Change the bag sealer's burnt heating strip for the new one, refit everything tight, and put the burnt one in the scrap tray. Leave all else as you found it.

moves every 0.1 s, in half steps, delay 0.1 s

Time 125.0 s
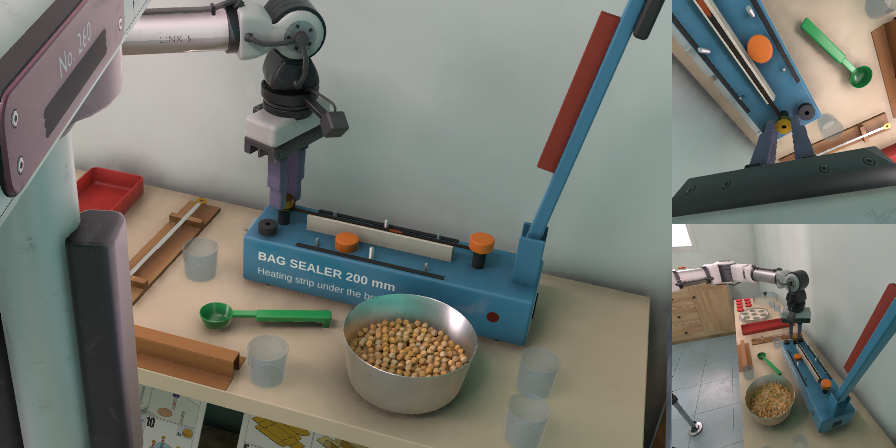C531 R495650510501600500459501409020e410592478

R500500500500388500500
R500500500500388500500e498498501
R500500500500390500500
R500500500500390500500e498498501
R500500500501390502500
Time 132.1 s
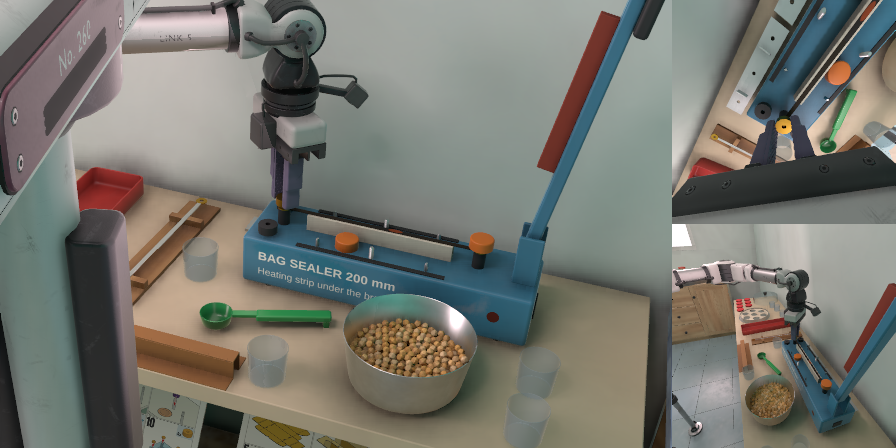C531 R495650511501600500566499425020e410592478

R500500500500390500500
R500500500500390500500e498498501
R500500500500390500500
R500500500501390502500e498498501
R500500500501390502500
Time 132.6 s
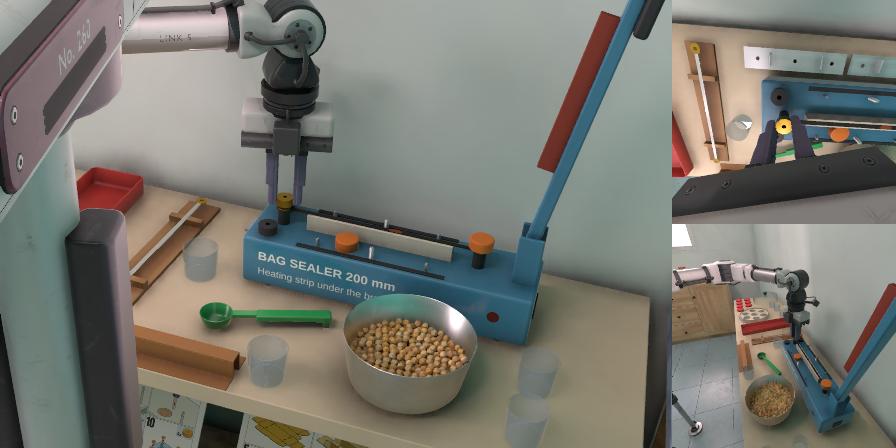C531 R495650511501600500598499519020e410592478

R500500500500390500500e498498501
R500500500500390500500
R500500500500390500500e498498501
R500500500502392499500
R500500500502408499500e498498501
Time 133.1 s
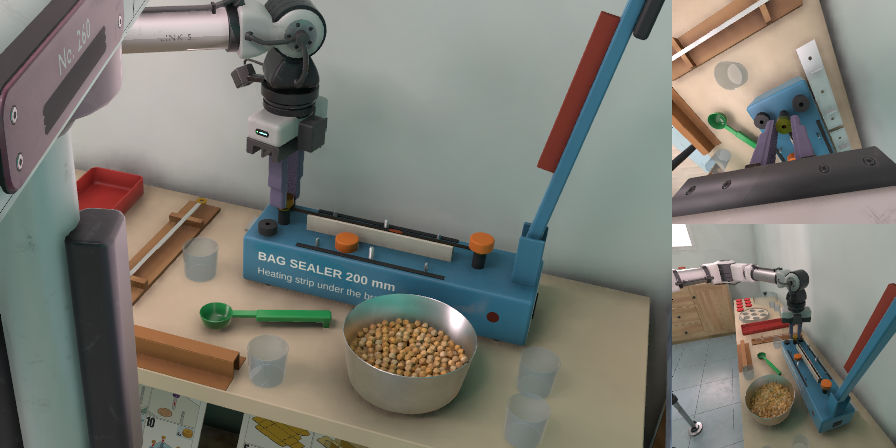C531 R495650511501600500534500594020e410592478

R500500500500430500510
R500500500500456500509
R500500500502476499500
hold
R500500500500498500500
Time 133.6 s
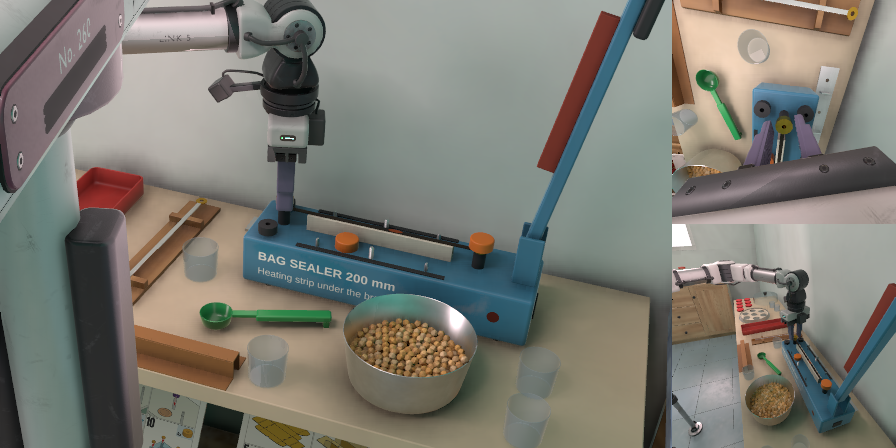C531 R495650511502600501496500600029e410592477

hold
hold
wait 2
R500500500500528500500
R500500500500558500500
R500500500500582500500e501494502
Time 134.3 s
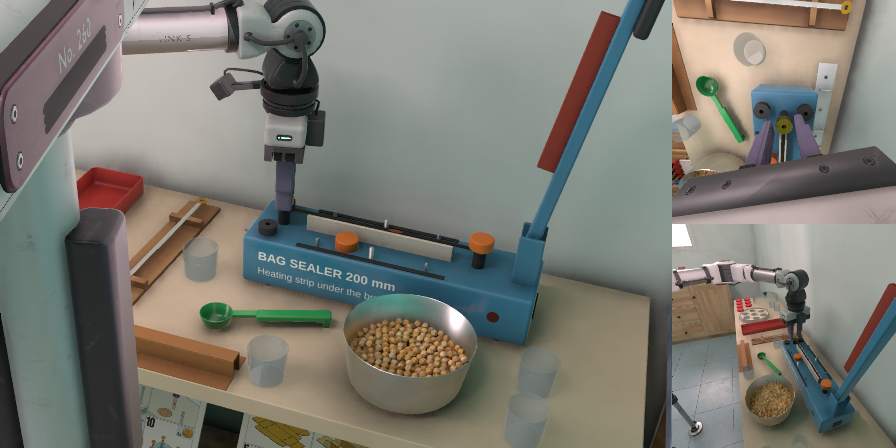C531 R495650511501600500517499598029e410593477

R500500500500600500500
R500498500500608500500e501496502
R500500500501610502500
R500500500501610502500e501498502
R500500500498610501500
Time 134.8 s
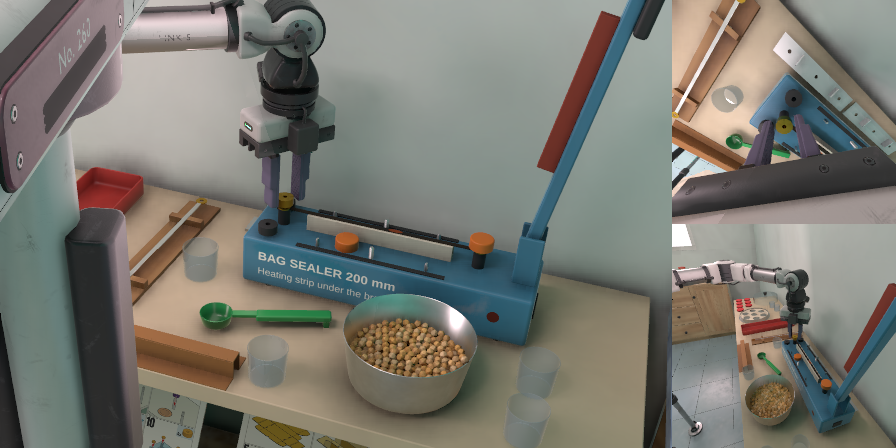C531 R495650510501600501592499539029e410592477

R500500500498610501500e501500502
R500502500500610500500
R500500500500612500500e498498501
R500500500500610500500
R500500500500610500500e501498502
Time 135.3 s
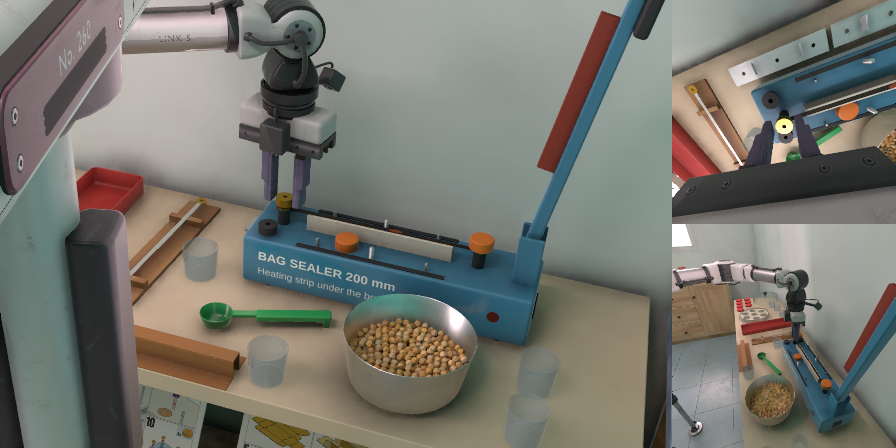C531 R495650511501600501586499449029e410592477

R500500500498610501500
R500500500500610500500e501498502
R500500500500610500500
R500500500500610500500e501498502
R500500500500610500500
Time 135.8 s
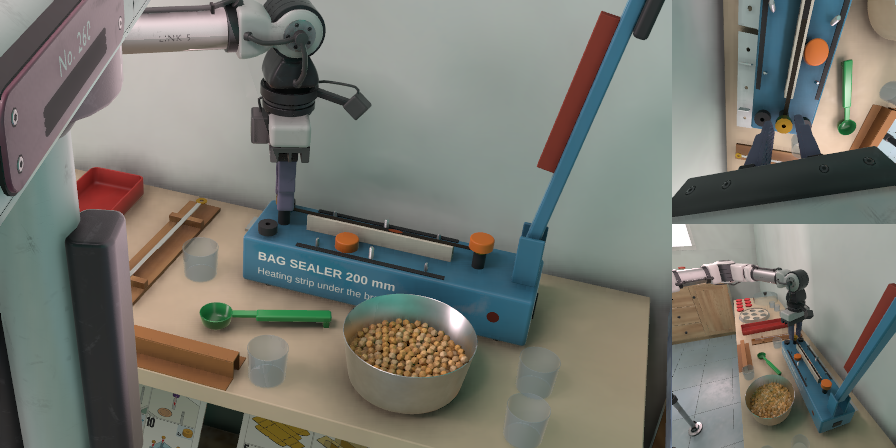C531 R495650510501600500499500400029e410592477

R500500500500610500500e501498502
R500500500500612500500
R500500500500612500500e501498502
R500500500500610500500
R500500500500610500500e501500502
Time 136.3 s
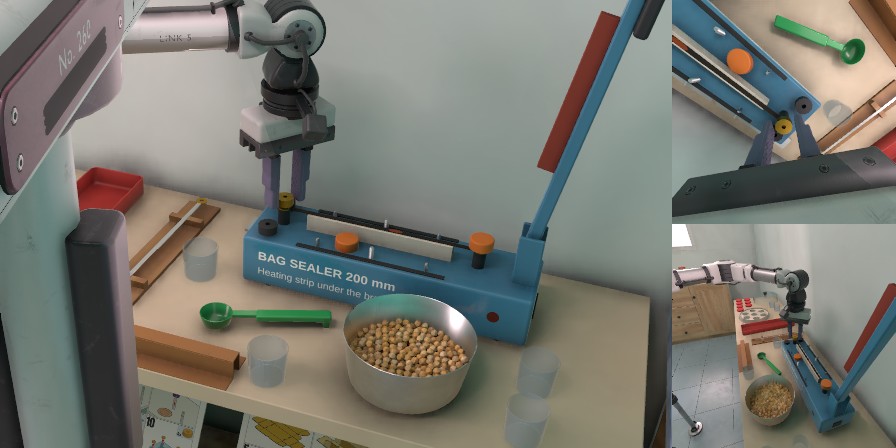C531 R495650510501600500408501460029e410592478

R500500500500610500500
R500500500500610500500e498498501
R500500500500606500500
R500500500500590500500
R500500500500570500480e501498502
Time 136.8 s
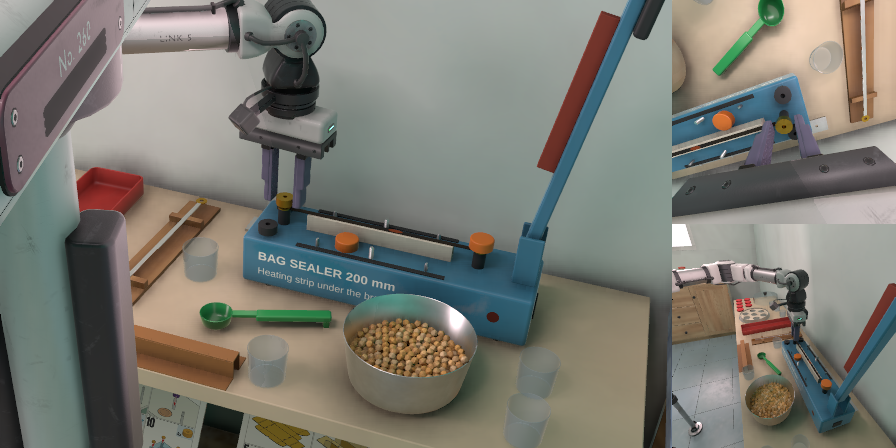C531 R495650510501600500416501554029e410593478

R500500500500546500500
hold
R500500500500482500500
R500500500500448500500
R500500500500418500500
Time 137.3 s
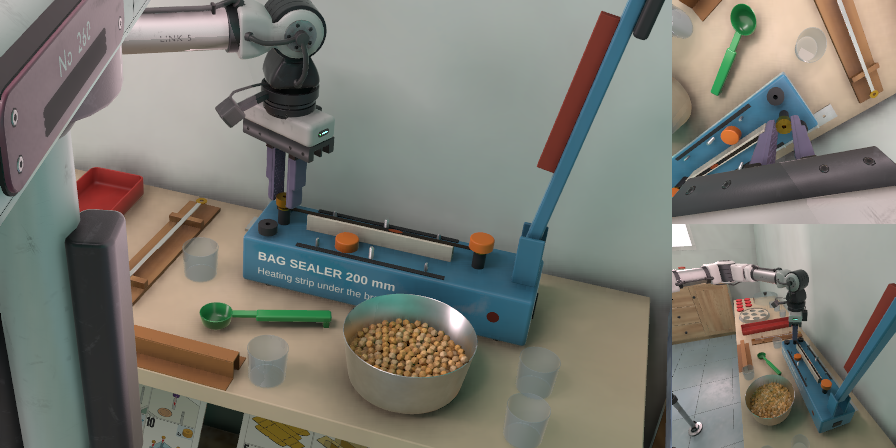C531 R495650510501600500417501555020e410593478

R500500500500398500500e498494501
R500500500500392500500
R500500500500390500500e498496501
R500500500502390499500
R500500500502390499500e498498501
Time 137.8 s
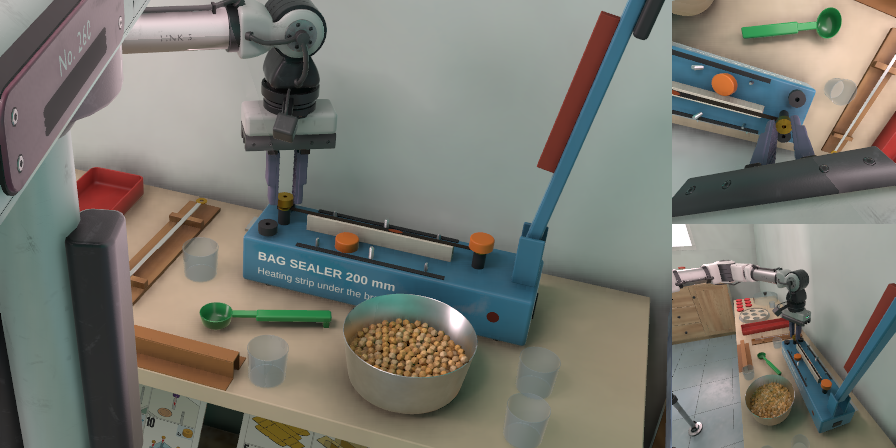C531 R495650510501600500408501460020e410592478

R500500500500388500500
R500500500500388500500e498500501
R500500500500390500500
R500500500500390500500e498498501
R500500500502390499500
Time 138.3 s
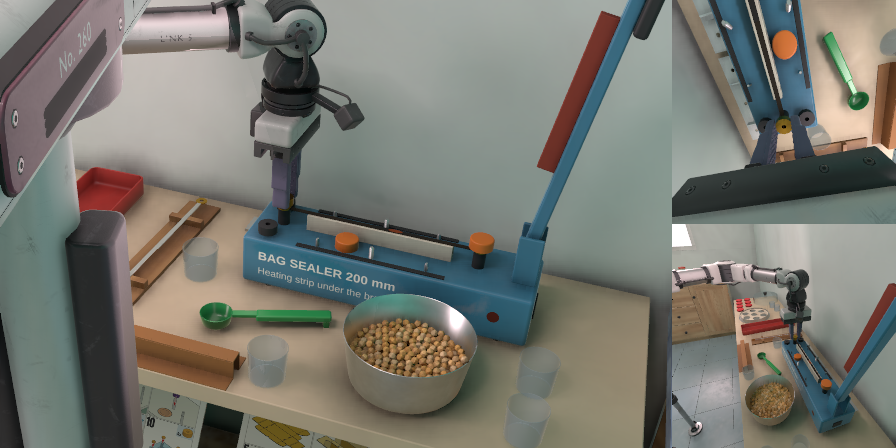C531 R495650511501600500489500401020e410592478

R500500500502390499500e498498501
R500500500500390500500
R500500500500390500500e501498502
R500500500500390500500
R500500500500390500500e498498501
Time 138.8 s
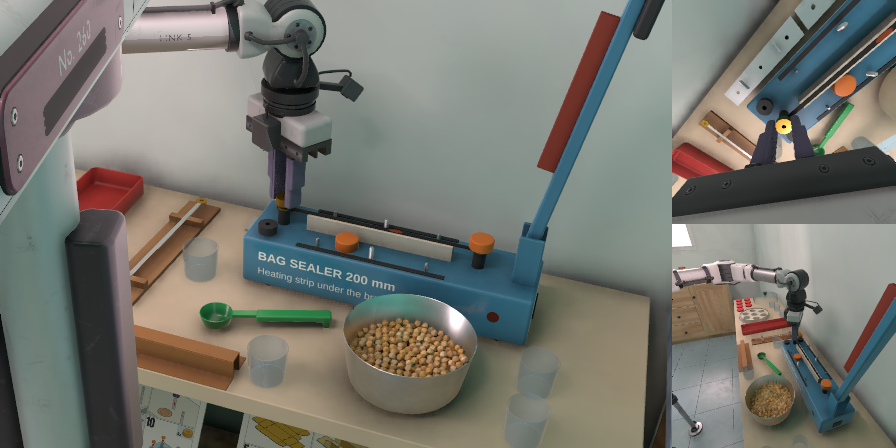C531 R495650511501600500580499440020e410592478

R500500500500388500500
R500500500500388500500
R500500500500390500500e498496501
R500500500500390500500
R500500500501390502500
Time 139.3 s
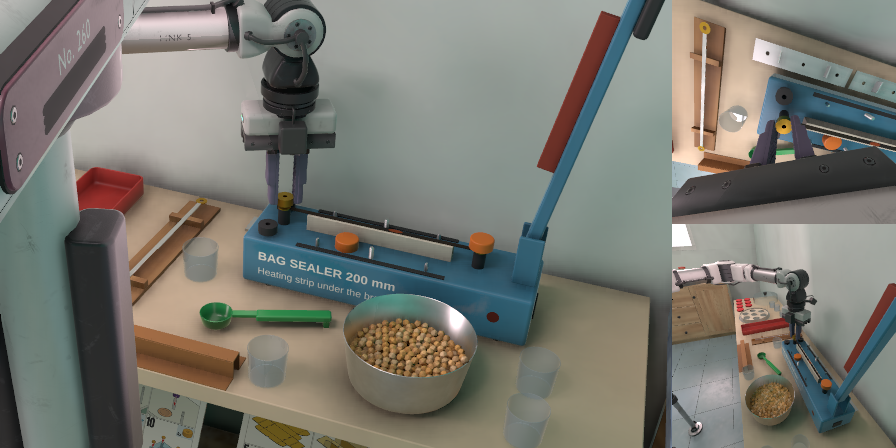C531 R495650511501600500592499539020e410592478

R500500500500390500500
R500500500500390500500
R500500500500392500500
R500500500502408499500
R500500500500430500510
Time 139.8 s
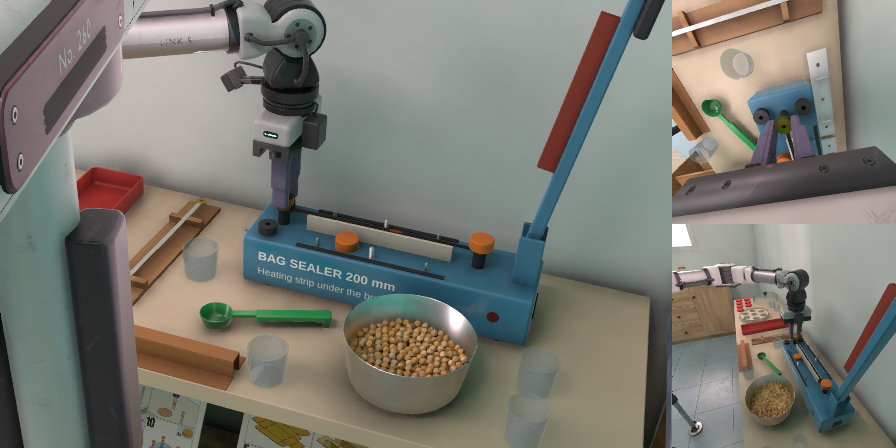C531 R495649511501600500518500598020e410595477

R500500500500456500509
R500500500503478500500
R500500500500490500500
hold
R500500500500500500500
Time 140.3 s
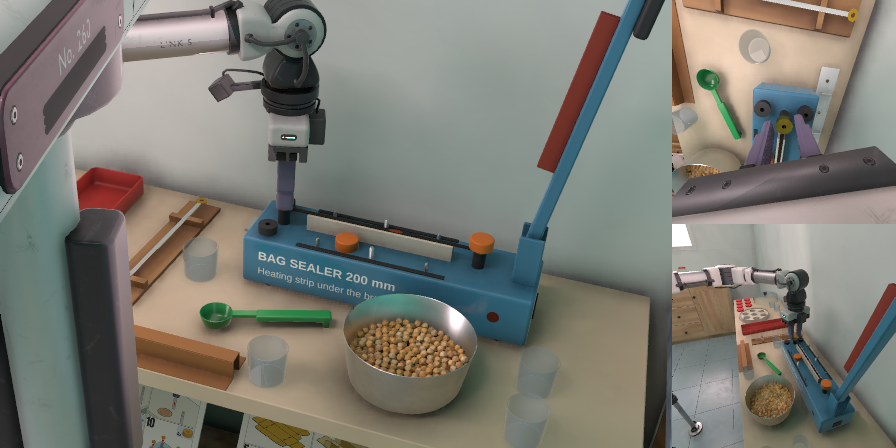C531 R495649511501600500496500600029e410596477

hold
hold
hold
R500500500500528500500
R500500500500558500500
R500500500500582500500
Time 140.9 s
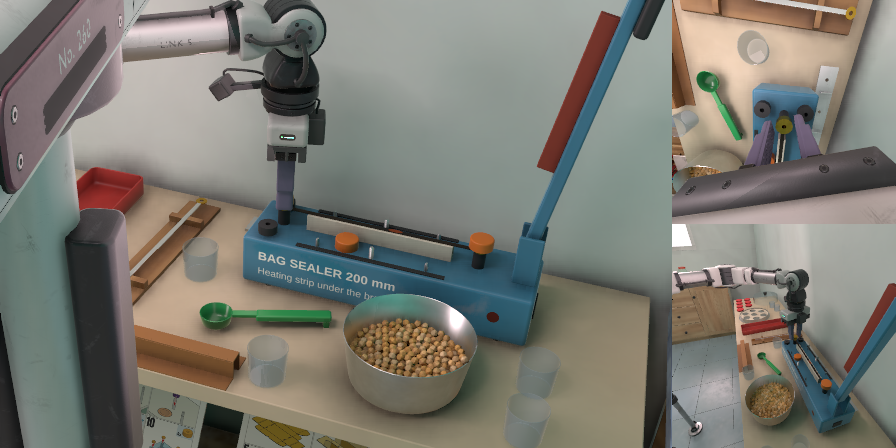C531 R495649511501600500510499599029e410596477

R500500500500600500500
R500500500500610500500
R500500500500610500500
R500500500498610501500
R500500500498610501500e500452503
